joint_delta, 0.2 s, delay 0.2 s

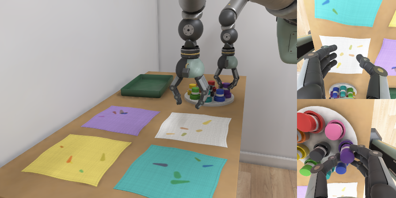R joints 109 50 -127 140 -66 -9 -11, 334 -232 74, 0 0 -100, -100 -9 0, 30, tips 0 -23 145, 23 17 145, 0 25 147, -23 16 146. L joints 116 51 -119 137 -73 5 -3, 373 231 143, 0 0 -100, 100 8 0, 51, tips 0 35 145, 23 -32 146, 0 -33 146, -23 -33 147. Torso joints 749. Base. Camera 120 1037 443, 42 -84 -33, -90 -44 -4

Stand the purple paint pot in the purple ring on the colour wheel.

R465506519490491482490485t500508498i500499499m500486496r500500500 Lt500500500i500500500m500499500r500500500 B500500500
